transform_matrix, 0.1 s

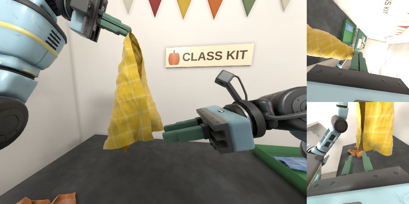R 474 11 276, 2 96 -28, 100 -2 0, 26. L 552 133 524, 24 -90 -37, 1 -38 93, 1. Base. Head 9 9. Camera 263 14 376, 98 15 -15, 15 -99 0
right matrix: 0.004 1.000 0.025 0.474 0.280 -0.025 0.960 0.011 0.960 0.003 -0.280 0.276; gripper: 0.026
left matrix: 0.970 0.013 0.244 0.552 0.231 -0.378 -0.897 0.133 0.080 0.926 -0.370 0.524; gripper: 0.001
base: 0.000 0.000 0.000
head: 0.151 0.150

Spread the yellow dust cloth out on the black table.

right matrix: 0.004 1.000 0.024 0.474 0.280 -0.024 0.960 0.027 0.960 0.003 -0.280 0.274
left matrix: 0.970 0.013 0.244 0.552 0.230 -0.378 -0.897 0.133 0.081 0.926 -0.369 0.524; gripper: 0.000
